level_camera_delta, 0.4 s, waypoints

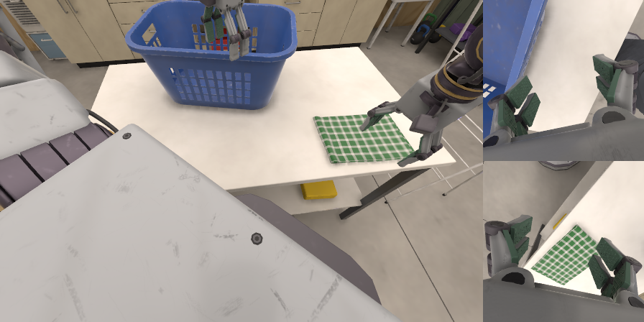R 329 339 268, 1 100 9, -51 -7 86, 96. L -38 252 506, 1 100 3, 62 2 -79, 92. Camera 592, 0 85 53, 100 0 0

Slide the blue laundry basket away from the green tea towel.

R564521543513549505491 L464503539507541503491
